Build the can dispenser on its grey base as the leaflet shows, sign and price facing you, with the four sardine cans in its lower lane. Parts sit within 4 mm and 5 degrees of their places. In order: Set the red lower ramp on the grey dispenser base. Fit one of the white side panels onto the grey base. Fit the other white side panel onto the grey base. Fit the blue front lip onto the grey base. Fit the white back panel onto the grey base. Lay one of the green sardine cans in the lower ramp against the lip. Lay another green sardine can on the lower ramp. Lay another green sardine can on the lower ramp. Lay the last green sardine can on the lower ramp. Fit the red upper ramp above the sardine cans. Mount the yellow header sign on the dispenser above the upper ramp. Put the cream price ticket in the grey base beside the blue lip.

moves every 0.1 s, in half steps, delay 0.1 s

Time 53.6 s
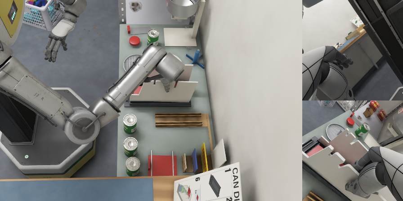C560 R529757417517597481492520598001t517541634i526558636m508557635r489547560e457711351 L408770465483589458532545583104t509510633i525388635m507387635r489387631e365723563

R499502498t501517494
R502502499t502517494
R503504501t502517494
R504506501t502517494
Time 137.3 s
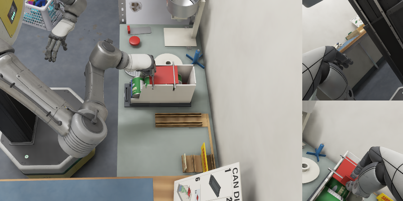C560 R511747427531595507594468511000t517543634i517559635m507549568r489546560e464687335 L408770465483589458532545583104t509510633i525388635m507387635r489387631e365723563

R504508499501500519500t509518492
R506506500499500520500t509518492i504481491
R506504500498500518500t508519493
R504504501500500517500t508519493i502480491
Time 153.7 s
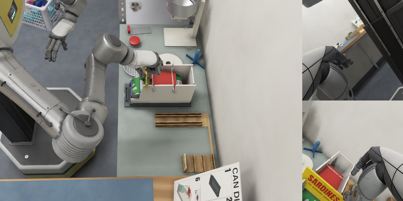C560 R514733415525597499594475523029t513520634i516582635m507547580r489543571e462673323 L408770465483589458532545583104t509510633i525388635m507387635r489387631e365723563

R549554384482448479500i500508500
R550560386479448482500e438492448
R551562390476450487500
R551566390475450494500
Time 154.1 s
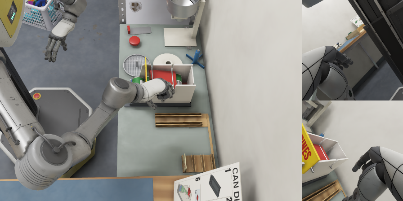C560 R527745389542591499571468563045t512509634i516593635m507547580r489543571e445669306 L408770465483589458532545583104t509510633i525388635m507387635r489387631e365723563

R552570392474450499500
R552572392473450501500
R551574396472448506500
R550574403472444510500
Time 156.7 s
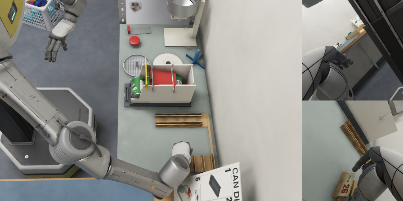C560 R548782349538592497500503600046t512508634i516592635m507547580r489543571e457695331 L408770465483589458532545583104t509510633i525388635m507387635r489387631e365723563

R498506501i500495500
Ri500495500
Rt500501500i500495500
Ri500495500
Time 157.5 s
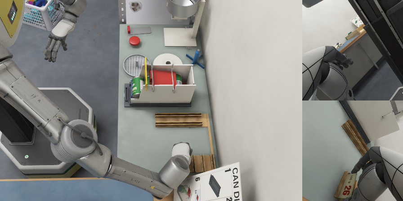C560 R548784349538592497500504600041t512508634i516583636m507547580r489543571e457697333 L408770465483589458532545583104t509510633i525388635m507387635r489387631e365723563

Rt500507499
Rt500507500i500493499m500500497r500500497
R498494501t500508500m500500497r500500497
R498482501t500508500i500493499m500500497r500500497
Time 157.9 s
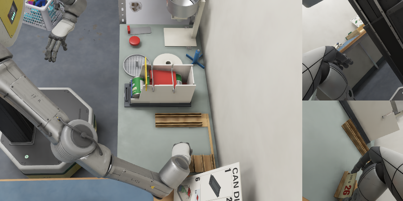C560 R548784349538592497500504600039t512509634i516582635m507547576r489543568e457697333 L408770465483589458532545583104t509510633i525388635m507387635r489387631e365723563

R494470502t500508500m500500497r500500497
R480468509502500499500t500507500m500500497r500501497
R458472520
R429476534m500501497r500501498
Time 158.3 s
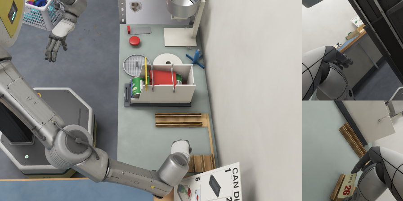C560 R546779350538592497501503600039t512510634i516582635m507547572r489544564e455693327 L408770465483589458532545583104t509510633i525388635m507387635r489387631e365723563

R407476549503502497500e439460420
R392480561r500501499
R389482568504500499500
R393484573
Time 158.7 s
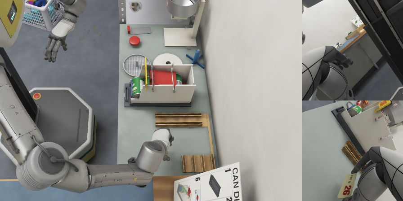C560 R527775361540592497502503600039t512510634i516582635m507548569r489545562e443684311 L408770465483589458532545583104t509510633i525388635m507387635r489387631e365723563

R395486579504500501500
R401488585
R406490592
R414492597
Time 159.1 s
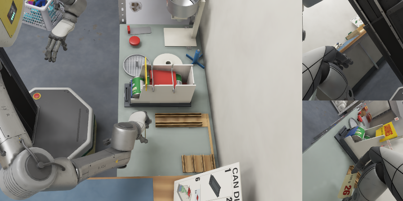C560 R506772377540591498503501600039t512510634i516582635m507548569r489545562e437677304 L408770465483589458532545583104t509510633i525388635m507387635r489387631e365723563

R419494606
R430496611
R439498614
R455506616497498503500
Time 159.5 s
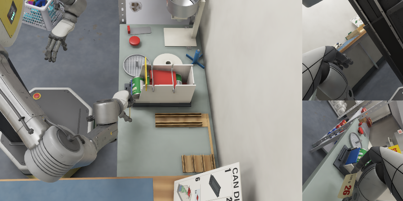C560 R491771399541591499502500600039t512510634i516582635m507548569r489545562e454666313 L408770465483589458532545583104t509510633i525388635m507387635r489387631e365723563

R468512616495496504500
R487516605t500508500
R500520587497498503500
R505524556
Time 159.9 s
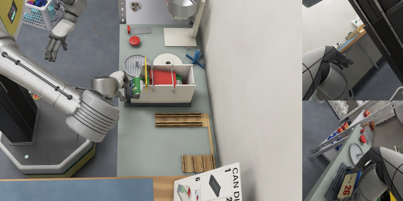C560 R486774422539592497501503600039t512510634i516582635m507548569r489545562e474664336 L408770465483589458532545583104t509510633i525388635m507387635r489387631e365723563

R504524524t500507499
R502514506t500507499e502514510
Rt500507500
Rt500508500
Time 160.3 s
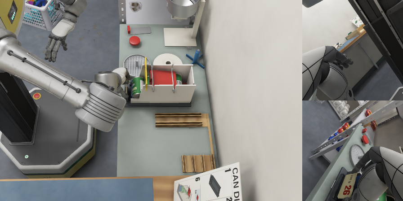C560 R487779428538593497500503600039t512510634i516582635m507548569r489545562e477668345 L408770465483589458532545583104t509510633i525388635m507387635r489387631e365723563

Rt500508500
Rt500508500
R497500499t500508500
Rt500507500
R499504496501500502500t500507500
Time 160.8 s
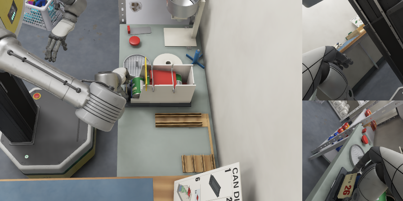C560 R487779428538593497500503600039t512510634i516582635m507548569r489545562e477668345 L408770465483589458532545583104t509510633i525388635m507387635r489387631e365723563

R499506496499502504500t500507500
R499510498t500508500
R500510500500500500500t500508500
R500512500t500508500
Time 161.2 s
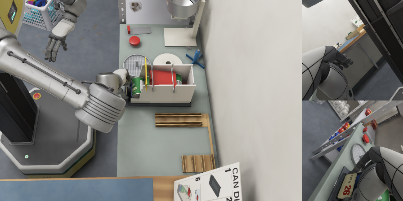C560 R487781427536593496501503600039t512510634i516582635m507548569r489545562e477669345 L408770465483589458532545583104t509510633i525388635m507387635r489387631e365723563

R497510499t500507500
Rt500507500
Rt500508500
R500498500t500508500
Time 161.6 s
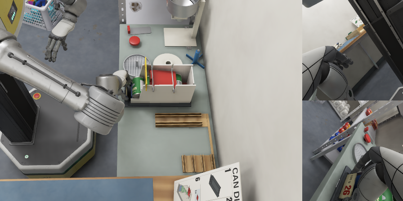C560 R487783427536593497501503600039t512510634i516582635m507548569r489545562e476672345 L408770465483589458532545583104t509510633i525388635m507387635r489387631e365723563

Rt500508500
Rt500504500i501496500
R497502499t500499500i500499500
Ri500501500
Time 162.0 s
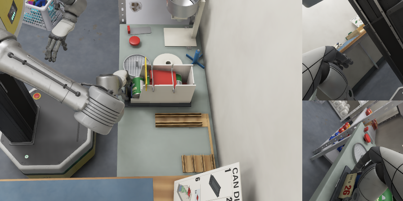C560 R487783427536593497501503600040t512509634i516582635m507548569r489545562e476672345 L408770465483589458532545583104t509510633i525388635m507387635r489387631e365723563

Rt500499500
Rt500499500i500501500
Ri500501500
Rt500497500i500504500
hold
Ri500506500m500499505r500499504
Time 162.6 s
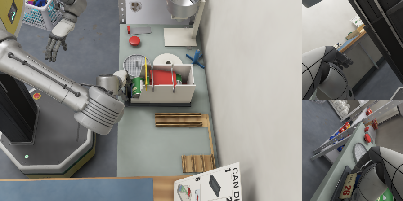C560 R487783427536593497501503600043t511507634i516584635m507548569r489545562e476672344 L408770465483589458532545583104t509510633i525388635m507387635r489387631e365723563

R499500498t500500499i500506500m500499508r500499506
Rt500501500i500505500m500499508r500498507
Rt500502500m500500506r500499505
R497498499t500502500
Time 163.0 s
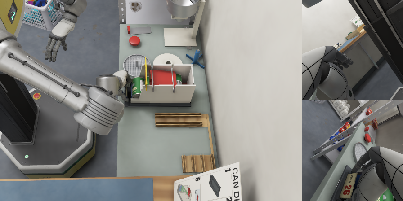C560 R487783427536593497501503600047t511506634i516591635m507547577r489544568e476672344 L408770465483589458532545583104t509510633i525388635m507387635r489387631e365723563

Rt500503500r500500502
R497496499
R498480501
R497462499
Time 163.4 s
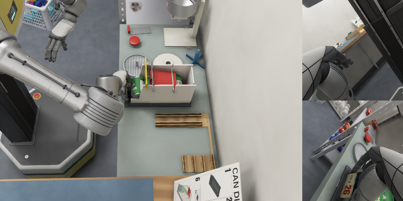C560 R487783427536593497501503600045t512509634i516592635m507547580r489543571e476672344 L408770465483589458532545583104t509510633i525388635m507387635r489387631e365723563

R490454495
R481454490e505458492
R460450478e501454485
R443444467m500500501e489458464
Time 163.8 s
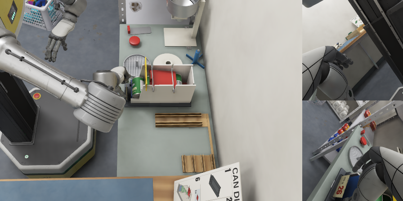C560 R484773426536593497501503600045t512509634i516592635m507547580r489543571e477664343 L408770465483589458532545583104t509510633i525388635m507387635r489387631e365723563

R433440463e471474438
R433442463e458488426
R443452467e460494436
R459464476e468496452
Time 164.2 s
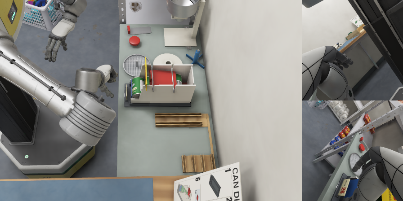C560 R471761418536593497501503600045t512509634i516592635m507547580r489543571e472658332 L408770465483589458532545583104t509510633i525388635m507387635r489387631e365723563

R477482489e482500475
hold
hold
hold
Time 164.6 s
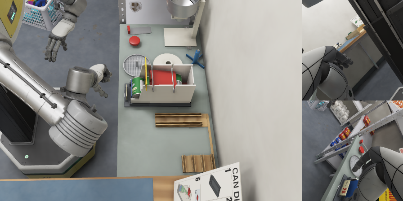C560 R467758416536593497501503600045t512509634i516592635m507547581r489543571e467658325 L408770465483589458532545583104t509510633i525388635m507387635r489387631e365723563

hold
hold
hold
hold
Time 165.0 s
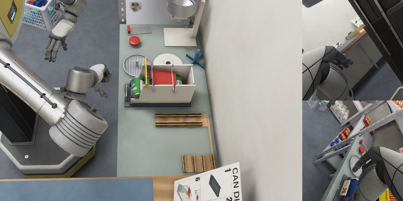C560 R467758416536593497501503600045t512509634i516592635m507547581r489543571e467658326 L408770465483589458532545583104t509510633i525388635m507387635r489387631e365723563

hold
hold
hold
hold
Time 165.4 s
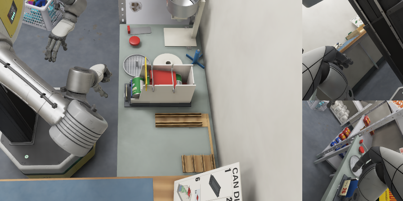C560 R467758416536593497501503600045t512509634i516592635m507547581r489543571e467658326 L408770465483589458532545583104t509510633i525388635m507387635r489387631e365723563

done
